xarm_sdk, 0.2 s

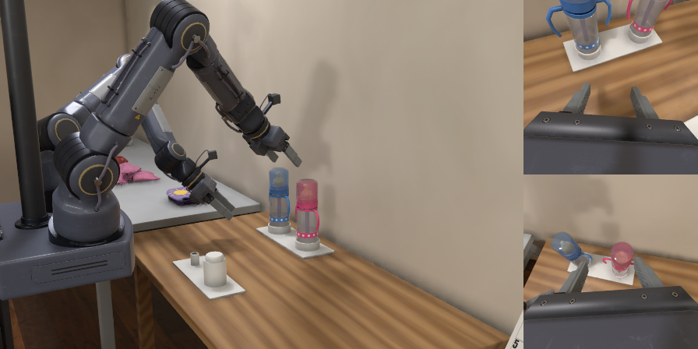R 593 -70 259, 68 20 -70, 28 -96 0, 76. L 496 86 91, 63 -32 -71, -45 -90 0, 66. Base. Camera -165 -1463 595, 43 87 -23, 89 -45 -2
right.set_servo_cartesian([592.7, -70.5, 259.0, 179.8, -45.3, 16.5])
right.set_gripper_position(584)
left.set_servo_cartesian([496.2, 85.6, 91.2, 179.7, -45.0, -26.2])
left.set_gripper_position(508)
base.move(0.0, 0.0, 0.0)

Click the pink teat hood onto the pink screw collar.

right.set_servo_cartesian([588.0, -70.0, 269.2, 179.7, -45.2, 19.7])
left.set_servo_cartesian([496.3, 85.8, 91.2, 179.7, -45.0, -26.3])
base.move(-0.1, 0.1, 0.0)
